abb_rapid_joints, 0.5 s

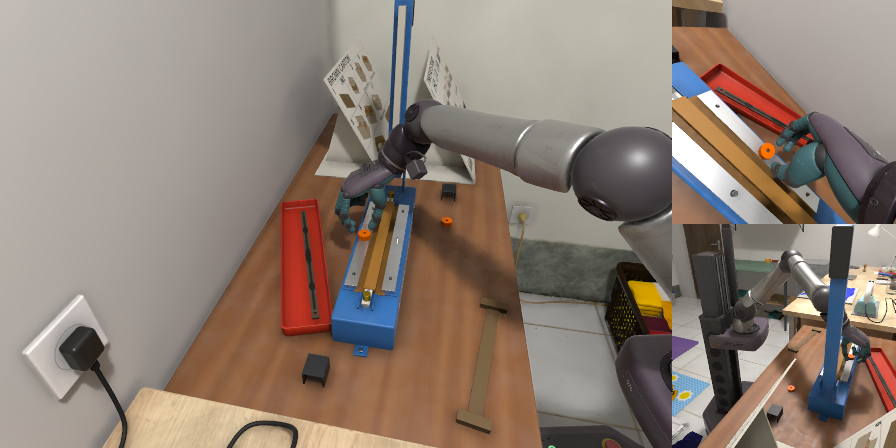R joints 7 45 -59 76 74 65 -75, 568 -329 89, 0 0 -100, 100 -2 0, 24, tips 15 27 124, 24 67 126, 6 66 125, -10 41 66, -22 39 59. Torso joints 516. Base. Camera 606 361 596, 2 -81 -59, -100 1 -4
MoveAbsJ [7.1,44.5,-58.5,76.0,73.6,65.5,-74.7], vmax, fine, tool0;
g_MoveTo 24.3;
Set_thumb [15.5,27.1,124.5];
Set_index [23.5,67.1,126.0];
Set_middle [6.1,65.7,125.2];
Set_ring [-9.7,40.6,65.8];
Set_little [-21.6,39.4,59.1];
Set_torso [515.9];
Set_base [0.0,0.0,0.0];

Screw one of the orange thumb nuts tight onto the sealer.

MoveAbsJ [4.3,42.3,-58.3,79.9,73.2,64.8,-77.8], vmax, fine, tool0;
g_MoveTo 24.1;
Set_thumb [14.9,27.1,124.5];
Set_index [23.3,66.1,125.8];
Set_middle [6.1,66.5,125.2];
Set_ring [-9.7,40.6,65.9];
Set_little [-21.4,39.5,58.4];
Set_torso [516.9];
Set_base [-0.1,-0.1,0.0];
